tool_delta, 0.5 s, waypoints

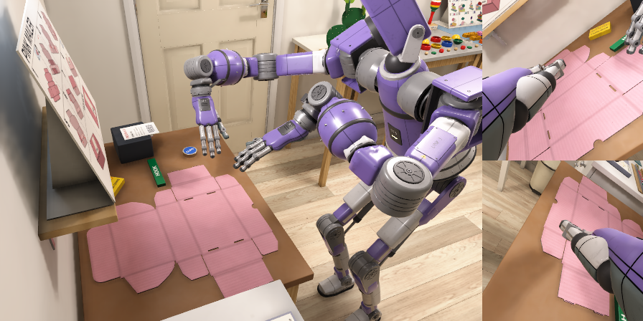R -87 652 1013, -3 99 12, 24 12 -96, 28, tips 55 104 75, 26 140 101, 4 153 102, -17 145 97. L 94 595 796, -10 99 -4, 94 11 34, 30, tips 56 -104 74, 27 -144 97, 5 -153 102, -17 -144 97. Base. Camera 1538, 1 59 81, 100 -2 0

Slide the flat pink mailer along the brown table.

R500500499500500500499t500500500i500503496m500500500 L491505621520503514501t500500500i500500500m500500500r500500500
